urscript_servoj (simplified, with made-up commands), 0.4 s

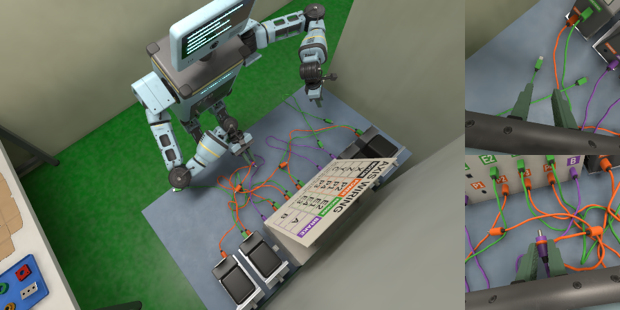R joints 75 23 -73 131 16 -110 79, 441 -61 114, 69 1 -73, 2 -100 1, 17. L joints 125 73 -103 129 67 -88 91, 448 378 172, 34 25 -91, 58 -82 0, 31. Torso joints 440. Base. Camera 808 -385 1198, -37 23 -90, 64 77 -7
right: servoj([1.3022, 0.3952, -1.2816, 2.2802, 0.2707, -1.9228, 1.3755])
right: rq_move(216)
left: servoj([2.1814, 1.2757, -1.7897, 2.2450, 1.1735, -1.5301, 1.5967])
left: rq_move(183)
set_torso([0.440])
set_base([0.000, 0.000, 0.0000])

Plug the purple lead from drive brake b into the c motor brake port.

right: servoj([1.3235, 0.1429, -1.3650, 2.1264, 0.2260, -1.9991, 1.4418])
right: rq_move(235)
left: servoj([2.1813, 1.2764, -1.7897, 2.2452, 1.1734, -1.5291, 1.5962])
